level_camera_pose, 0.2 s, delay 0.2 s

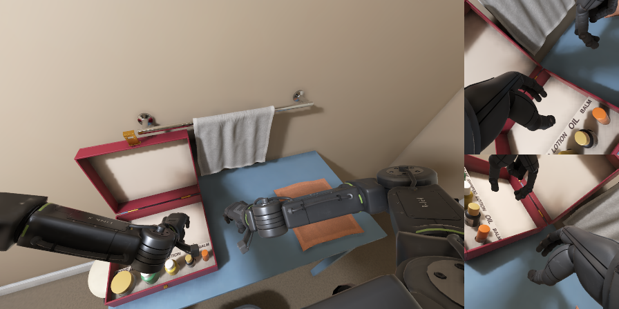R 9 577 252, -1 100 -1, -68 0 73, 34, tips 13 16 104, 20 62 105, 5 63 105, -9 34 55, -18 33 50. L -147 574 224, 0 100 0, 1 0 -100, 34, tips 13 -16 105, 20 -63 105, 5 -63 105, -9 -34 56, -18 -33 50. Base. Camera 718, 0 72 70, 100 0 0
R502644313499600499432500573034t500500500i500500500m500500500r500500500l500500500 L463643306500600500501500400034t500500500i500500500m500500500r500500500l500500500 B500500500

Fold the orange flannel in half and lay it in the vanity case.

R511645319499600500449500586034i500501500r500500499 L464644305501600500501500400034r499500500
